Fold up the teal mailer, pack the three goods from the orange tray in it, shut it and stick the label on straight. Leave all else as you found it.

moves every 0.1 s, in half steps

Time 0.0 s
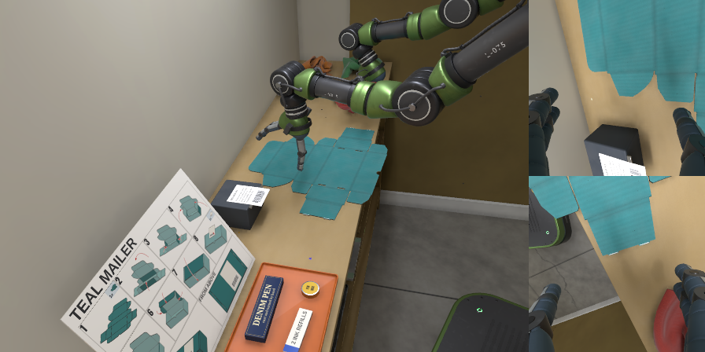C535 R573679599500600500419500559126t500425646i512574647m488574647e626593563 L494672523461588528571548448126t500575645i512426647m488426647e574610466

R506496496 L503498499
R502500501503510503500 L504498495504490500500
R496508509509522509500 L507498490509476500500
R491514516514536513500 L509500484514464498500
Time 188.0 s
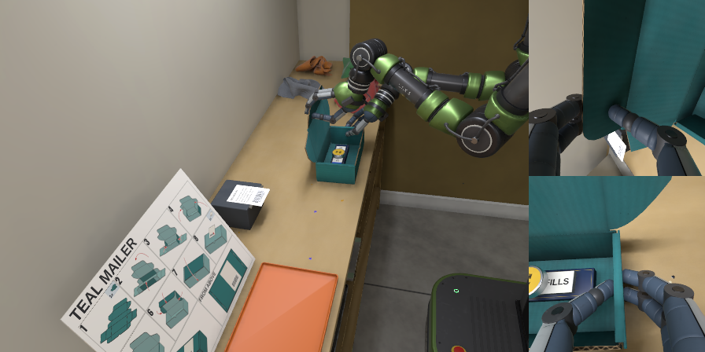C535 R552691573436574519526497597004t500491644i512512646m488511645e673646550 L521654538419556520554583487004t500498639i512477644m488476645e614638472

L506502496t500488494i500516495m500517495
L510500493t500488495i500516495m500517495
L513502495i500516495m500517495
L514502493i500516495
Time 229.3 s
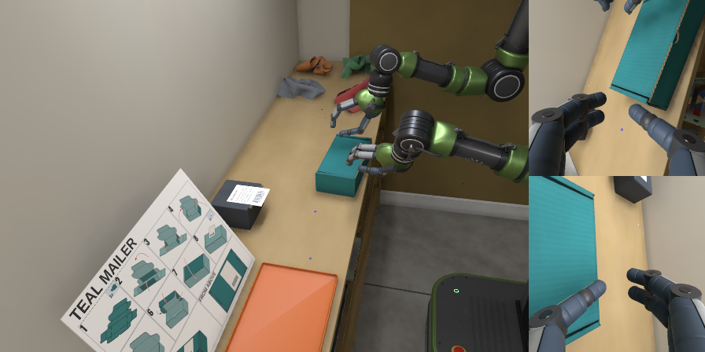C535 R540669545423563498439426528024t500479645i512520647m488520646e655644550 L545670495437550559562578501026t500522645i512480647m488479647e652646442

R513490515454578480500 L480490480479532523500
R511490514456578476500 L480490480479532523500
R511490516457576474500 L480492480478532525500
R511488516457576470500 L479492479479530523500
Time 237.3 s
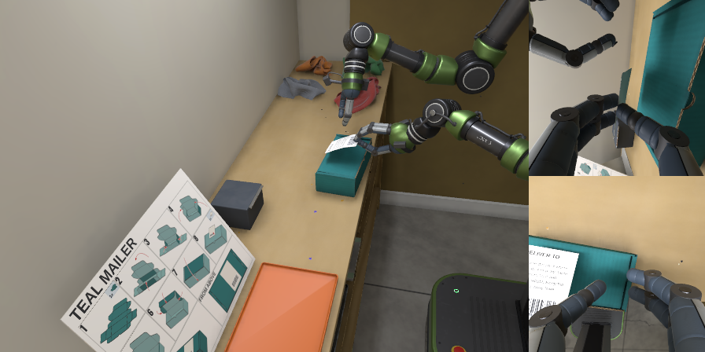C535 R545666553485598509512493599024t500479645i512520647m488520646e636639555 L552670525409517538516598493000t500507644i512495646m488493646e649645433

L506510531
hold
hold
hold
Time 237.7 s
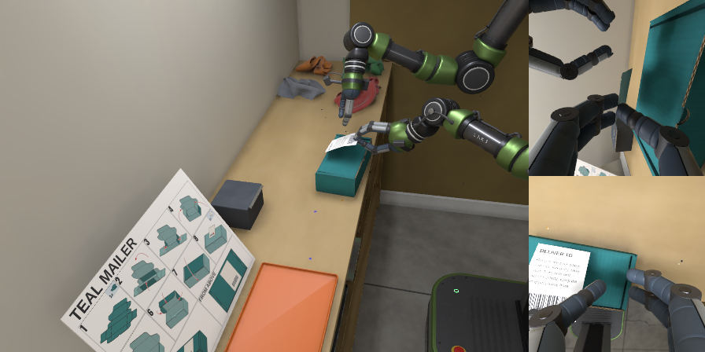C535 R545666553485598509512493599024t500479645i512520647m488520646e637639555 L552671528409517538516598493000t500507644i512495646m488493646e647646435

L501514498
R498502495 L498526499
R481516469 L499536502
R459532440 L500534500499500497500i500510496
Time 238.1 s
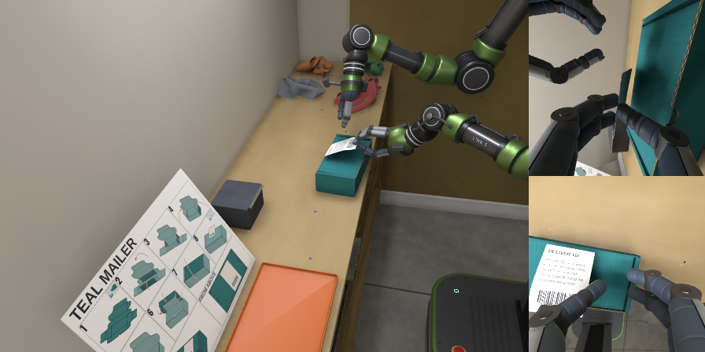C535 R543667550485598509512493599024t500479645i512520647m488520646e636638554 L552675528409517538516598493000t500507644i512495646m488493646e647646436

R446544421 L503528497496500489500
R445546418 L506522496492500483500
R458544433499500502500 L506516496490500474500
R474542451 L504510500487500470500
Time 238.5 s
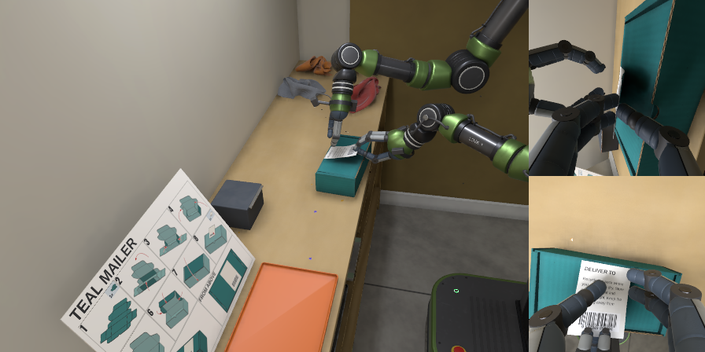C535 R534676537485598509512492599024t500479645i512520647m488520646e630636550 L552680527412529537527596489000t500507644i512495647m488493646e646646437

R490542474 L504504500491500476500
R498540490 L504502502495500487500
R501534498 L504500502498500495500
R503526499 L502498501
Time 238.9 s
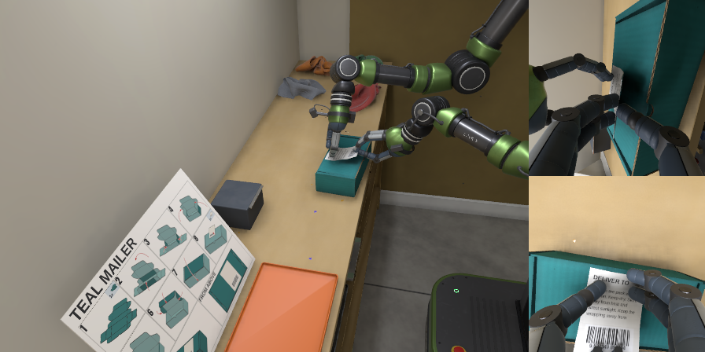C535 R533682535485598509512493599024t500479645i512520647m488520646e630635549 L552680528415538536535593486000t500507644i512495647m488493646e644646440

hold
hold
Rt500498501
Rt500497502
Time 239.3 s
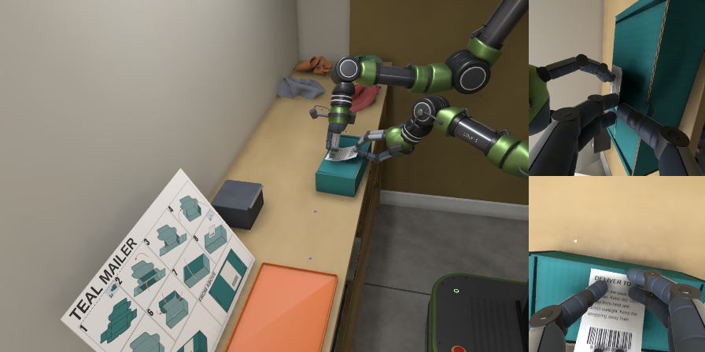C535 R533683535484598508512494599022t500481644i512520647m488520646e630636549 L552680528415538536535593486000t500507645i512495647m488494646e644646440

hold
Rt500496502 Lt500494497i500507496m500504498
Lt500498499i500503499m500501500
Lt500501500i500499500m500499500
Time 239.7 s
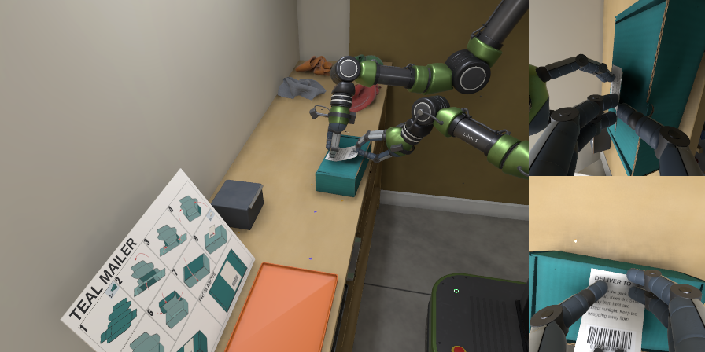C535 R533683535484598508512494599022t500481645i512520647m488520646e630636549 L552680528415538536535593486000t500508645i512494647m488493646e644646440

Rt500495502 Lt500502500i500498500m500498500
Lt500503500i500497500m500496500
Rt500494502 Lt500504500i500495500m500495500
Lt500507500i500492500m500494500
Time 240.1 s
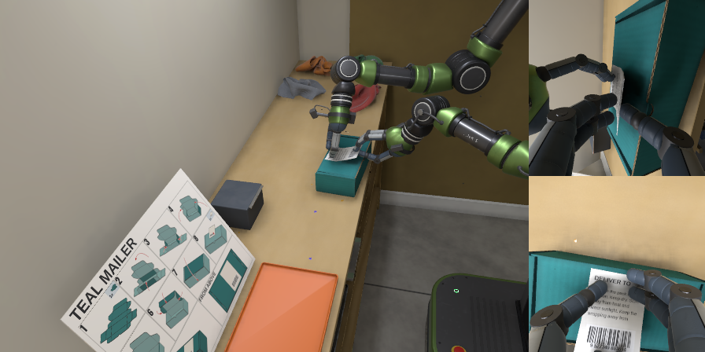C535 R533683535484598508512494599023t500480645i512520647m488520646e630636549 L552680528415538536535593486005t500512645i512491647m488489646e644646440

Rt500494502 Lt500508501m500495501
Lt500507501
Rt500493502
R502510501 Lt500503500
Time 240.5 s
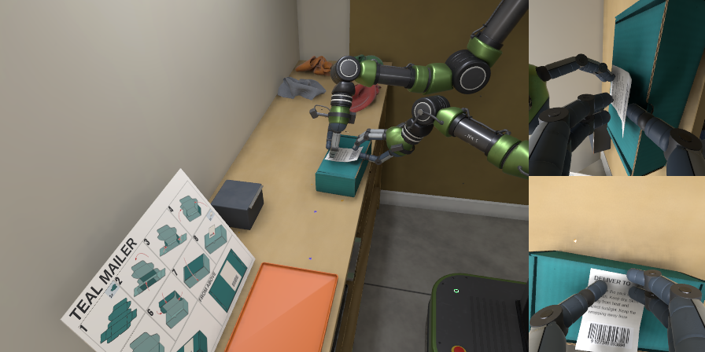C535 R533683535484598508512494599023t500480645i512520647m488520646e630636549 L553680528415538536535593486017t500519646i512485647m488486647e644646440

Lt500501500
Rt500493502
Lt500499500
Lt500498500
